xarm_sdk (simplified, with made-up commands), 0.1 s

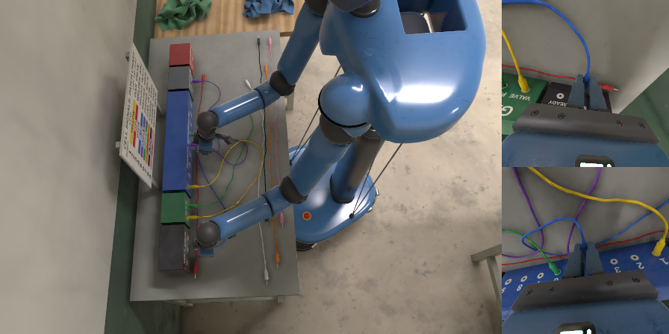R 522 23 909, 20 2 -98, 4 100 3, 11. L 522 415 909, 21 0 -98, -4 100 -1, 12. Base. Camera 276 700 2343, 4 -38 -92, -100 4 -6
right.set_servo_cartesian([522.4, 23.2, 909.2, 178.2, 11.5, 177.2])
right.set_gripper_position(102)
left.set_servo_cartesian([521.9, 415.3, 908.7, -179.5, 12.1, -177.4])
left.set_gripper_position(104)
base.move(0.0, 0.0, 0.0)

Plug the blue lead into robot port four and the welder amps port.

right.set_servo_cartesian([532.1, 29.7, 902.8, 177.8, 11.6, 178.9])
right.set_gripper_position(0)
left.set_servo_cartesian([532.7, 415.8, 901.5, -179.5, 12.3, -179.5])
left.set_gripper_position(4)
